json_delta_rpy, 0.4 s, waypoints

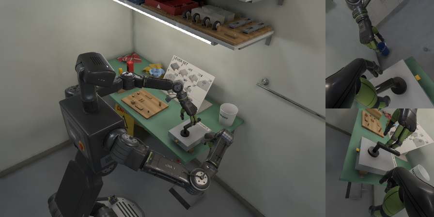R 538 -281 120, 1 0 -100, 44 90 1, 40, tips 15 9 125, 15 85 125, 6 44 74, -10 40 66, -21 39 59. L 565 -86 170, 5 2 -100, -9 100 1, 57, tips 15 -11 124, 24 -82 125, 6 -83 125, -10 -40 66, -21 -40 59. Base. Camera -289 -797 1147, 52 58 -63, 76 -65 4

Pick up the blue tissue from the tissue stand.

{"right": {"position": {"x": -0.3, "y": 0.8, "z": 0.4}, "thumb": {"thumb_x": -0.1, "thumb_y": -0.4, "thumb_z": -0.1}, "index": {"index_x": 0.0, "index_y": 0.2, "index_z": 0.0}, "middle": {"middle_x": 0.0, "middle_y": 0.1, "middle_z": -0.1}, "ring": {"ring_x": -0.1, "ring_y": -0.1, "ring_z": 0.0}, "little": {"little_x": 0.3, "little_y": 0.2, "little_z": -0.4}}, "left": {"position": {"x": -7.6, "y": 43.8, "z": 31.0}, "rotation": {"roll": -0.3, "pitch": 0.1, "yaw": 14.1}, "thumb": {"thumb_x": 0.1, "thumb_y": -0.1, "thumb_z": 0.0}, "index": {"index_x": -0.2, "index_y": -0.3, "index_z": -0.1}, "middle": {"middle_x": -0.4, "middle_y": 0.7, "middle_z": 0.0}, "ring": {"ring_x": 0.0, "ring_y": 0.0, "ring_z": -0.6}, "little": {"little_x": -0.5, "little_y": 0.0, "little_z": -0.6}}, "base": {"forward": -0.1, "left": -0.1, "turn_left": 0.0}}
